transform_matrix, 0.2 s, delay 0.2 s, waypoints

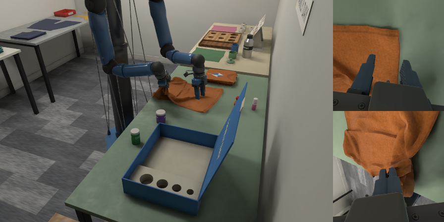R 345 56 125, -26 56 -79, 49 -63 -61, 4. L 560 135 104, 14 1 -99, 8 -100 0, 46. Base. Camera 1386 -949 881, -60 58 -55, 70 72 -1
right matrix: 0.835 0.488 -0.256 0.345 0.539 -0.627 0.562 0.056 0.114 -0.607 -0.786 0.125; gripper: 0.004
left matrix: 0.987 0.080 0.137 0.560 0.079 -0.997 0.012 0.135 0.138 -0.001 -0.990 0.104; gripper: 0.046
base: 0.000 0.000 0.000

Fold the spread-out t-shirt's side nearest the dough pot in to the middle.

right matrix: 0.835 0.487 -0.257 0.345 0.539 -0.627 0.563 0.056 0.113 -0.608 -0.786 0.125; gripper: 0.006
left matrix: 0.982 0.175 0.073 0.592 0.175 -0.984 0.011 0.132 0.074 0.002 -0.997 0.049
base: 0.000 0.000 -0.001
